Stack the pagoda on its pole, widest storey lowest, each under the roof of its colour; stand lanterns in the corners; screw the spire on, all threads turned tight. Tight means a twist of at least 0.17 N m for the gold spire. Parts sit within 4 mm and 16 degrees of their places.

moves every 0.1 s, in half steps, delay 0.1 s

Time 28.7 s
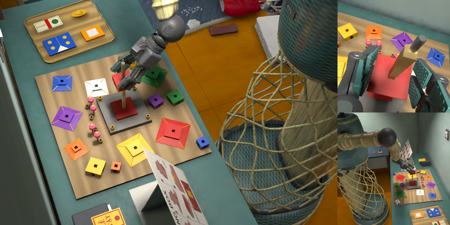C555 R493815492437573474462501593057e505681586

R500592500e485578480
R501592502e489584485
R501592502
R501580502
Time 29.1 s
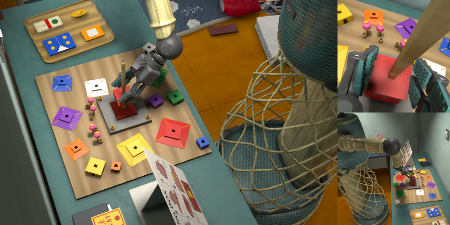C555 R493835492437573474462501593057e502699581

R501566502503502501500
R500546500
R500528500500500500511
R500510500
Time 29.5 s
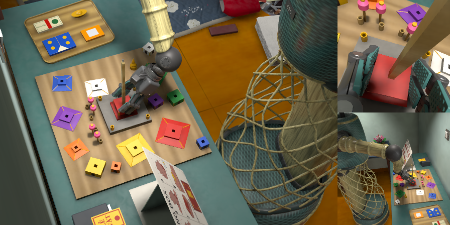C555 R493848492436573475463500593057e501712578

hold
R500498500
hold
hold
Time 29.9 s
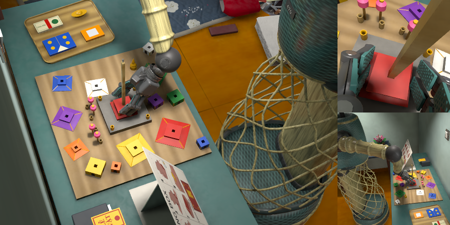C555 R493849492437573474462500593068e501714578

R512492504
R527482510e501488502
R543472515
R554470516500502500504
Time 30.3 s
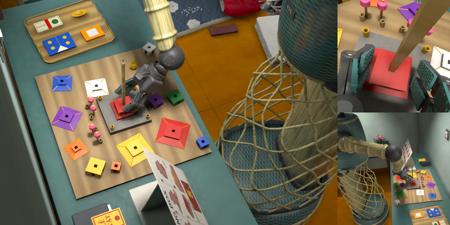C555 R497846494437573474462500593068e501712579

R559476506500512500500
R558486490500522500500
R558496473502530499500e495542441
R557504460502534499500
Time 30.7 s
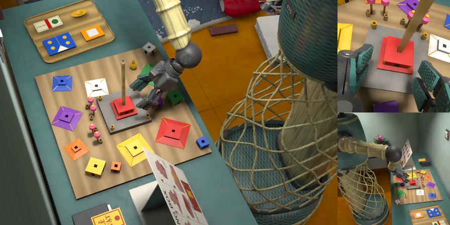C555 R509842494434573481473500596072e501714579

R559508449500536500500
R558512447500536500500
R562514444500536500500
R563512442501534502500
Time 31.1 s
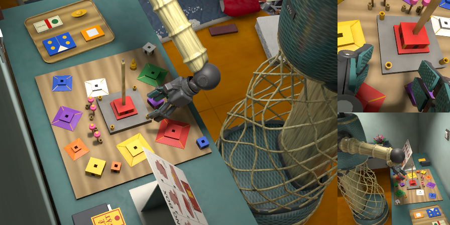C555 R522844484432573500500500600072e501727563

R560510447501532502500e519568422
R555508455500528500500
R536506469500518500500
R524504482500512500500
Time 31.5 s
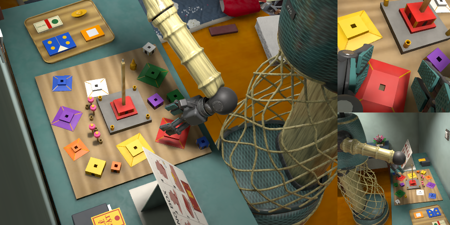C555 R535846473434573515522500597072e506743547

R510502492
hold
hold
hold
R501514497500498500500
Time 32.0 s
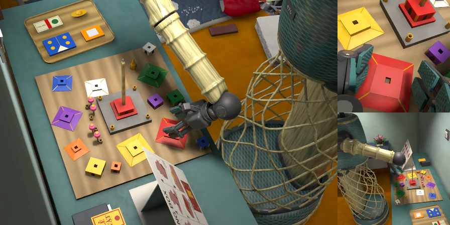C555 R537846472434573518526500597072e507747543

R501530497
R502532499500498500500
R500526500
R503516501
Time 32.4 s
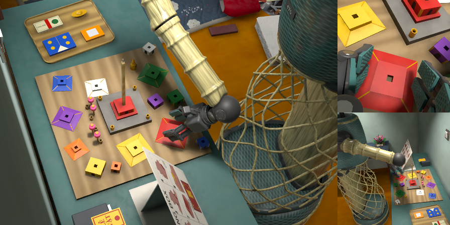C555 R537851471434573517525500597072e508749542

hold
hold
R500500500500500500479
hold
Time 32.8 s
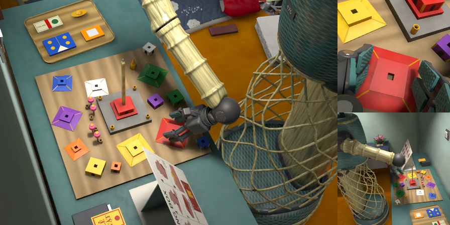C555 R537853471434573517525500597072e509751542

hold
hold
hold
hold
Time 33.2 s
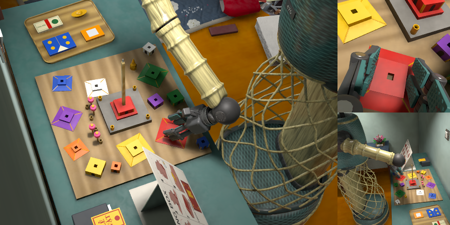C555 R537853471434573517525500597053e509751542

R499482498
R497462499
R496436501500498500500
R495416504500496500500
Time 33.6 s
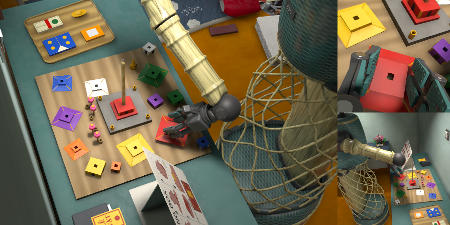C555 R537848471434573517525500597052e508748543

R489402506500494500500e479428519
R484400509500494500500e478418524
R480398509500490500500
R476400510500488500500
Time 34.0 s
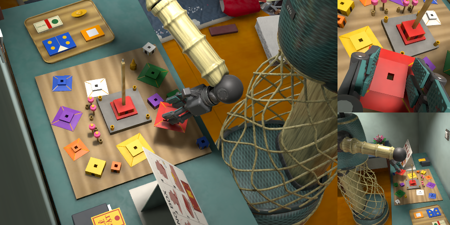C555 R534826473433573513519500598052e503733548

R471402514501488502500
R466404518501486502500
R462406519500484500500
R458406520500482500500
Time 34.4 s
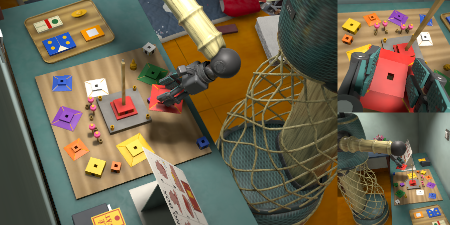C555 R527805476432573506509500600052e500714558

R455410523500480500500
R452414526500480500500
R446418528501478502500
R438426531501474502500
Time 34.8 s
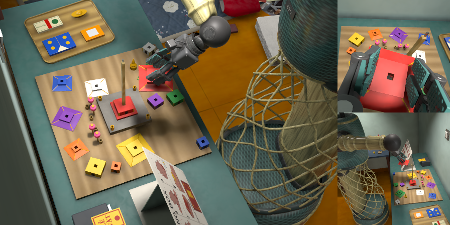C555 R517785482432573495493500600052e502694577

R431442533500472500500
R427462534500472500500
R431492533500474500500
R441514526500476500500
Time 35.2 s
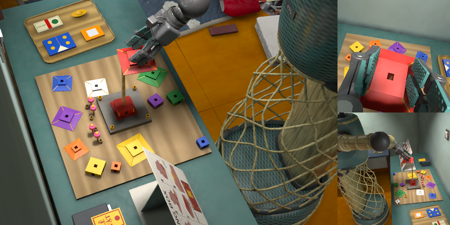C555 R502775489434573482473500596052e510681602

R459520516500484500500
R476516510500492500500
R490510503500496500500
hold
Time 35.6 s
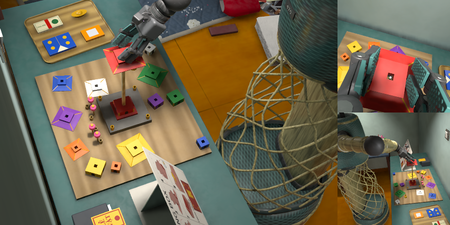C555 R494778492437573475463500593052e514682613

hold
hold
R498510501
R496520501
R496526501
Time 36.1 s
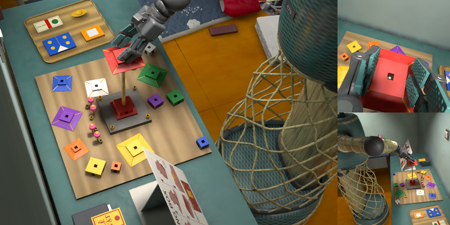C555 R494779492437573475463500593052e514683613

R500528500
R502532499
R502538499
R502560499
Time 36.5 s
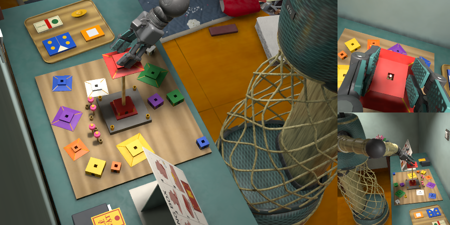C555 R493786493437573475463500593052e513687612

R500582500
R500594500
R502598499
R503598501
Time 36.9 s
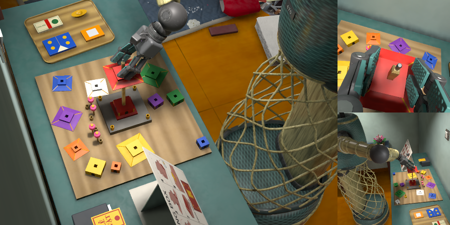C555 R493802492437573475463500593052e510699609

R503598501
R500598500
R500598500
R500586500
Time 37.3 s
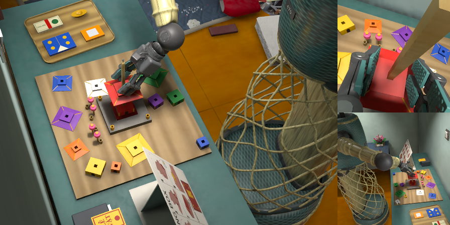C555 R493824492437573475463500593052e508714605

R501574502
R501552502
R500530500501500502511
R500512500
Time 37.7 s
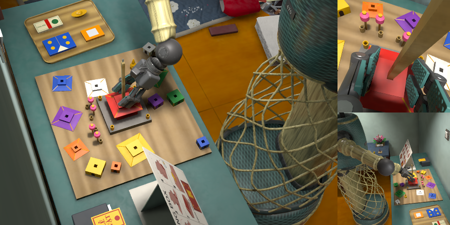C555 R493840492437573474463501593052e508726602

hold
hold
hold
hold
R515490506
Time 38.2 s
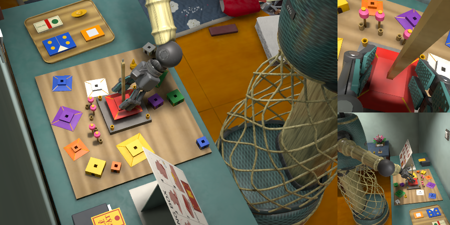C555 R493842492436573474463500593064e508728601

R531480511
R545472515
R553468514501502497500e502484512
R550476492503508495500e493496479
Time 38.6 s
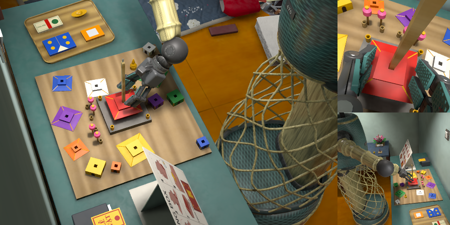C555 R499838495436573474463500593064e509726604

R541490464503518491507e484512444
R523506429504526486500
R506514408505530484500
R486518399505530482500
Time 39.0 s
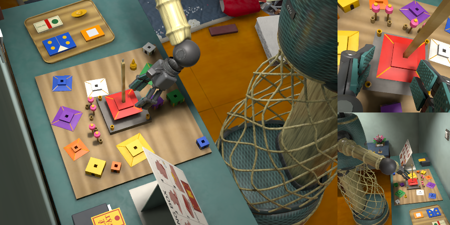C555 R507835488439577483474500597071e506728594

R468520401503530482500
R452518406501528483500
R441518410499526485500
R430516415498524488500
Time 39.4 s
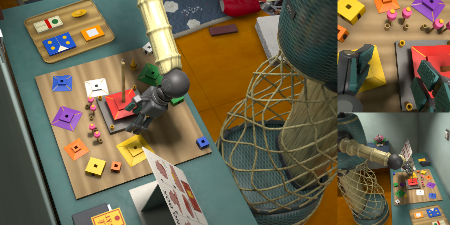C555 R501840467448585499497500600071e503735571

R428518421498522488500
R421516427498520488500
R419514432496520489500
R424512441497518490500
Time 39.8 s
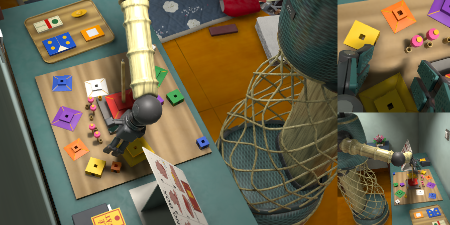C555 R485844449457590507514499599071e504739553

R433510450498516492500
R451504466496510495500
R470502480497506497500
R487502494498502501500
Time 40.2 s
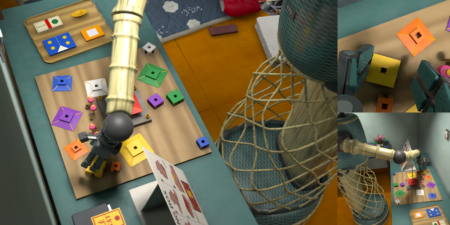C555 R472846437466593510527499596071e506743541

hold
hold
hold
hold
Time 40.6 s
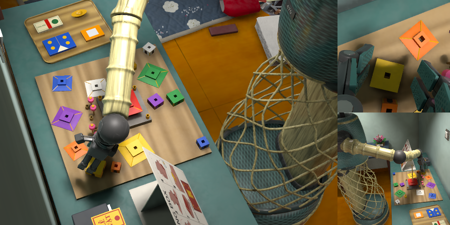C555 R470846436466593510527500596071e507744540

R498500501
hold
R498500501
hold
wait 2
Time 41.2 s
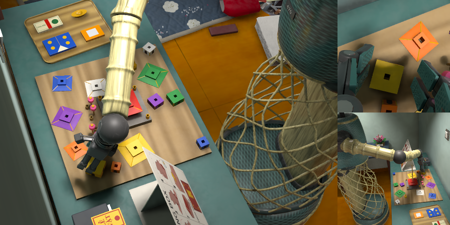C555 R469847436465593510527500596071e507744540

R503508497
R504518494500498500500
R504530494
R501536496
R501530497
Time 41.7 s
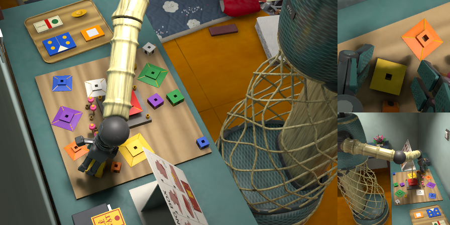C555 R470850436465593510527500596071e508746539

R502520499
hold
hold
R500498500500500500478
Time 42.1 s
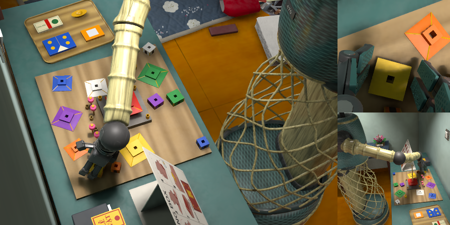C555 R470855435465593509527500596071e509749537

R500500500
hold
hold
hold
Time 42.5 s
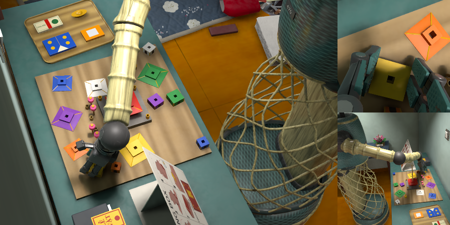C555 R470855435465593510527500596052e509749537

hold
R500486500
R503472503500498500500
R518462511500492500500
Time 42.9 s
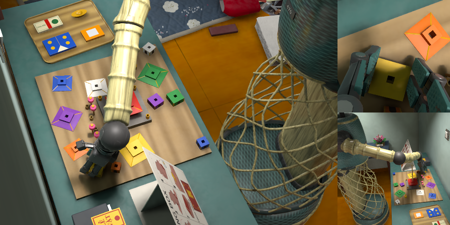C555 R470854435465593509527500596052e509748537

R537464522500484500500
R558470536500476500500e484476562
R576480547499472498500e486480574
R584490550501470497500e489480571
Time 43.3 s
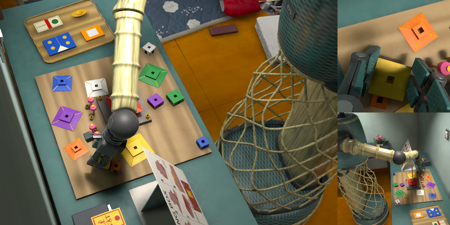C555 R478847440464593505515500599052e505742547

R586496550502470499500e493484561
R588502549502470499500e497490554
R588504549501472497500
R589506547499472498500
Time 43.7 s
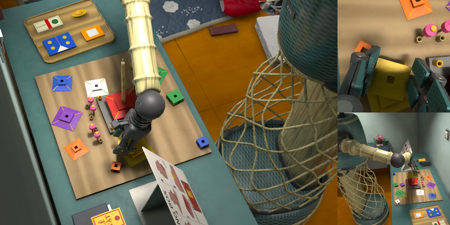C555 R496845451463593497492500600052e504739561

R588512545500470500500
R581520541502472499500
R569526536502476499500
R547530522502482499500
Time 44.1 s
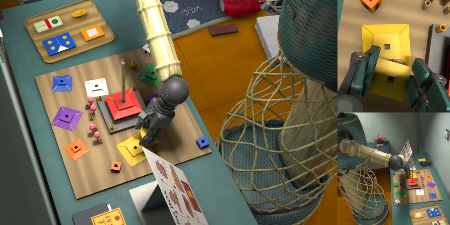C555 R515848462465593489471500596052e504738570

R525532511499490498500
R510528505499496498500
R503520501500498500510
hold
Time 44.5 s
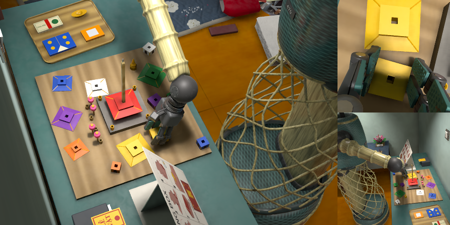C555 R522854465467593486463500593052e505742572

hold
hold
R500500500
R502498499496500508500
R504498501495500516500
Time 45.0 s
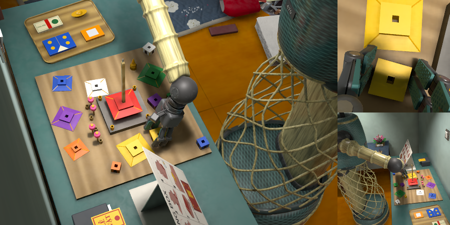C555 R522855465467593486462500593063e505742572

R507498502491500524500
R508498504488500527500
R508498504488500529500
R507496502488500529500
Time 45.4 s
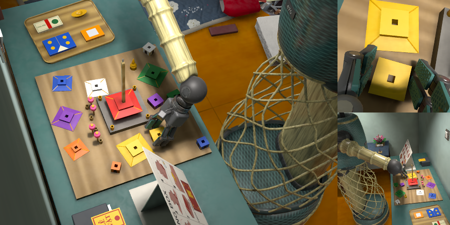C555 R523855465452586480462500593063e506747573

R507500502491500524500
R507500502494500519500
hold
hold
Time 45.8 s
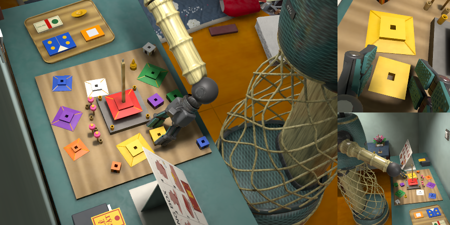C555 R524854466438574474462500592063e508753573

hold
hold
R502498499500502500500
R502498499500502500486
hold
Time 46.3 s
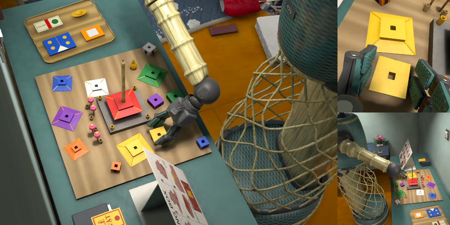C555 R524854466437573475463500593063e509753572

hold
hold
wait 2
R500484500
R498464501
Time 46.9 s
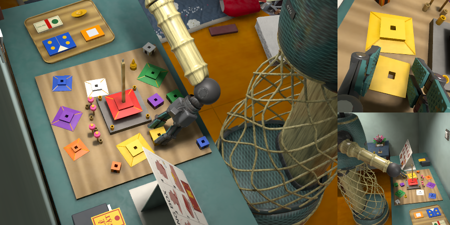C555 R525854466437573475463500593052e509754572

R495438504
R492416507
R484404509
R479404513
